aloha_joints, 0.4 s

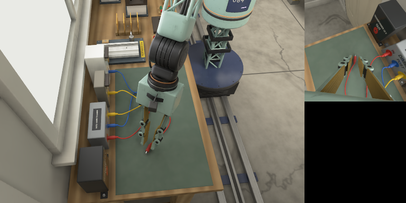R joints 33 60 87 1 12 -2, 863 -547 798, 29 -19 -94, -53 -85 0, 27. Torso joints 171. Base. Camera 1226 -573 1546, -58 6 -82, 10 100 0
[0.582, 1.047, 1.522, 0.017, 0.214, -0.038, 0.15, 0.171, 0.000, 0.000, 0.000]

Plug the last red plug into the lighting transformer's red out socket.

[0.584, 1.079, 1.522, 0.046, 0.175, -0.067, 0.15, 0.171, 0.000, 0.000, 0.000]
